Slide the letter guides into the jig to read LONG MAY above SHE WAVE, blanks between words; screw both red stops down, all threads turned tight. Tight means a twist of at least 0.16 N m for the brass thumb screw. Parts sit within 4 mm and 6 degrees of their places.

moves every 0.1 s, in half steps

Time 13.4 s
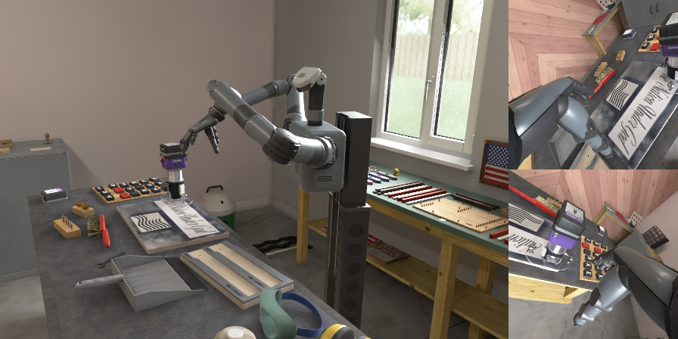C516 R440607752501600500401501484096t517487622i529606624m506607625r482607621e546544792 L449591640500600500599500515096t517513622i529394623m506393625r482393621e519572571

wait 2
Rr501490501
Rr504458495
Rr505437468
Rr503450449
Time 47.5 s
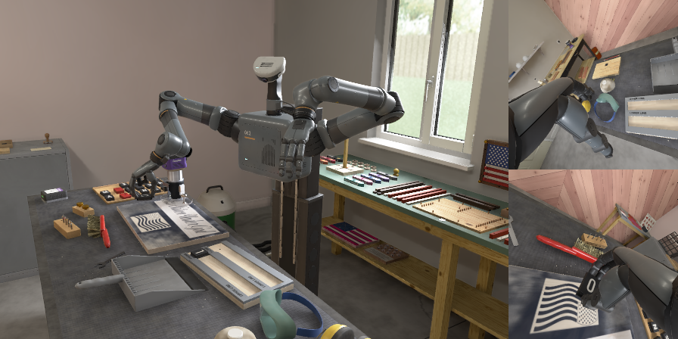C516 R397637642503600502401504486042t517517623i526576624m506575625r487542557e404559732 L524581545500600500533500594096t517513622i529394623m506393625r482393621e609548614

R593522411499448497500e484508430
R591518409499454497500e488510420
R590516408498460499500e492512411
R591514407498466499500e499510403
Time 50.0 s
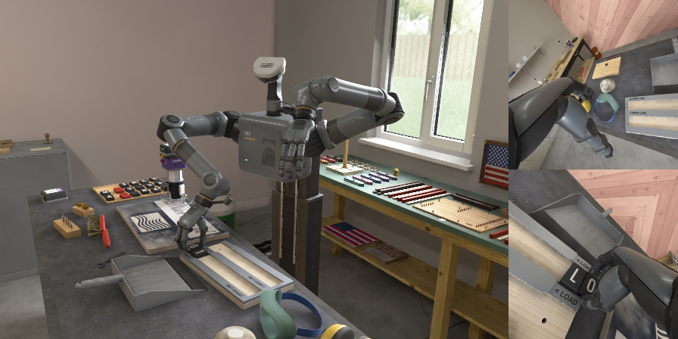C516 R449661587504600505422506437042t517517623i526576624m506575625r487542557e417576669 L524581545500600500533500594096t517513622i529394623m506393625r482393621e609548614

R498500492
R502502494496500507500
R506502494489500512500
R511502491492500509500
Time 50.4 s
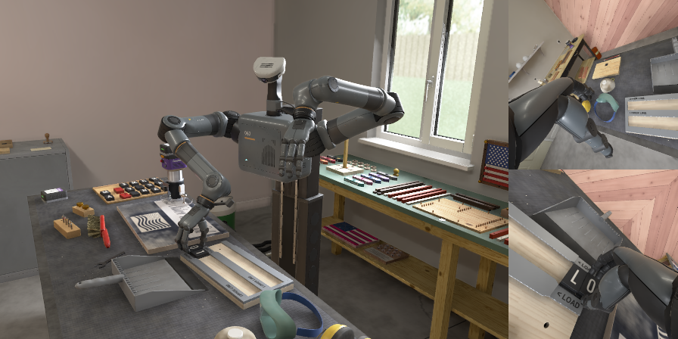C516 R450661585500600501422500437042t517516623i526575624m506575625r487542557e418577668 L524581546500600500533500594096t517513622i529394623m506393625r482393621e609548614

R514502486
R515500481t502514498r500501499
R515500481
R515500481e517498482
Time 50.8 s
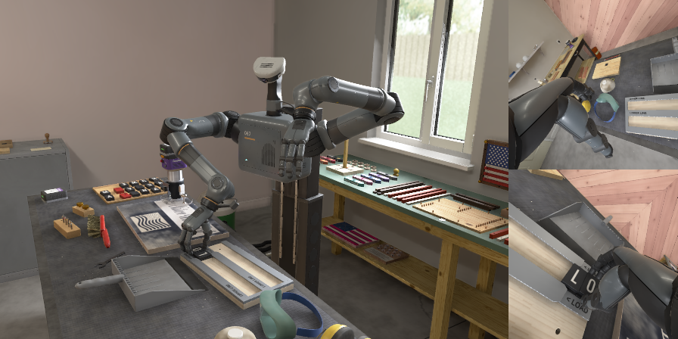C516 R453661581498600500422499437042t517516623i526575624m506575625r486543556e421579664 L524581545500600500533500594096t517513622i529394623m506393625r482393621e609548614

R514500483
R509500489499500502500
R505502496
hold
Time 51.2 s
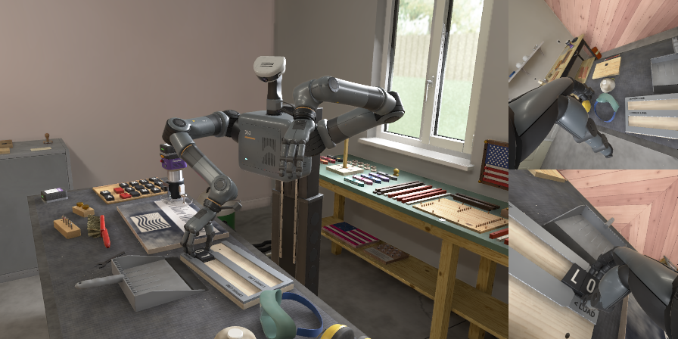C516 R455661579498600500422498437042t517516623i526575624m506575625r486543556e423578662 L525581545500600500533500594096t517513622i529394623m506393625r482393621e609547614

hold
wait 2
Rt501507499i500497499m500497499
Rt500501500i500499500m500499500
Rt500499500i500501500m500501500
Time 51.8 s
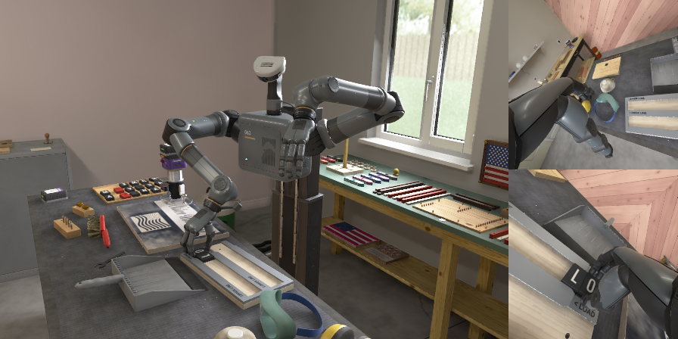C516 R455661579498600500422498437043t517516623i526576624m506575625r486543556e423578662 L524581545500600500533500594096t517513622i529394623m506393625r482393621e609547614

Rt500498500i500501500m500502500
Rt500498500i500502500m500502500
Rt500497500i500503500m500502500
Rt500495500i500504500m500505500r500498504
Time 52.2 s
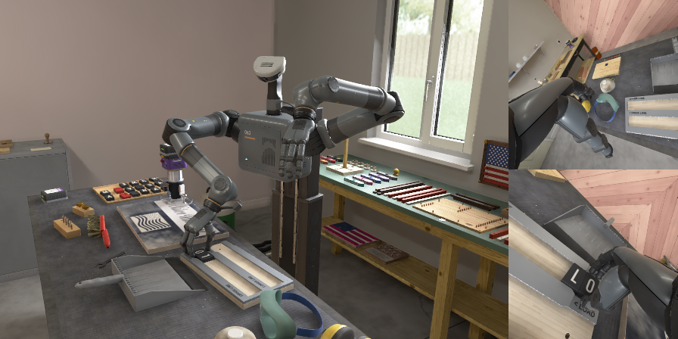C516 R455661579498600500422498437048t517514623i526579625m506578625r486543556e423578662 L524581545500600500533500594096t517513622i529394623m506393625r482393621e609547614

Rt500494500r500497506
Ri500502500r500498507
Rt499496500r500499506
R500496500r500500504
